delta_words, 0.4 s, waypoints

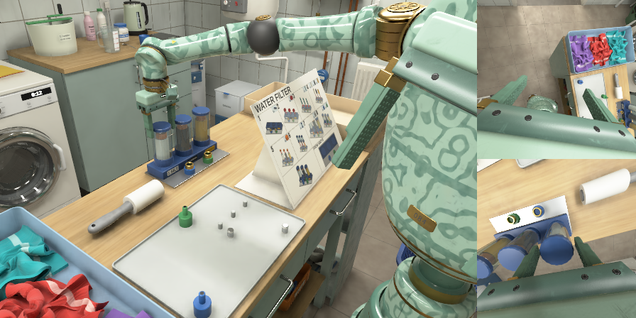R -209 447 916, 1 100 2, -63 2 -77, 68. L 129 155 210, -41 91 -11, -52 -13 85, 110. Base. Camera 598, 1 51 86, 100 -3 0

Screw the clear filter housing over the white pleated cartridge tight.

R left 1 away 1 tipnear 1 ccw 52 tipright 1 L right 0 B500500500
